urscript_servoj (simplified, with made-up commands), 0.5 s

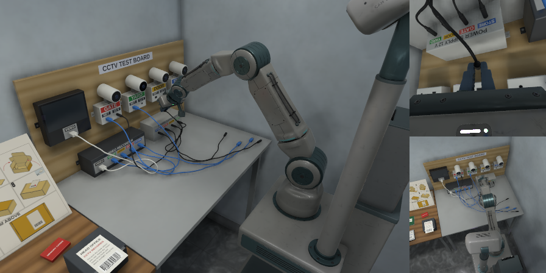R joints -6 32 -12 93 -22 12 35, 751 -69 170, 68 -20 -70, 28 96 0, 10. Torso joints 422. Base. Camera -84 785 717, 49 -71 -51, -81 -59 3
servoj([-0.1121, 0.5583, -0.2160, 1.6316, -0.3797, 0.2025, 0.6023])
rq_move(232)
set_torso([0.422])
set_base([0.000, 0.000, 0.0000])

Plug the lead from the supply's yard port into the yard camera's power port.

servoj([0.1350, 0.5348, 0.1668, 1.6080, -0.3925, 0.1394, 0.3280])
rq_move(255)
set_base([0.000, 0.000, -0.0005])
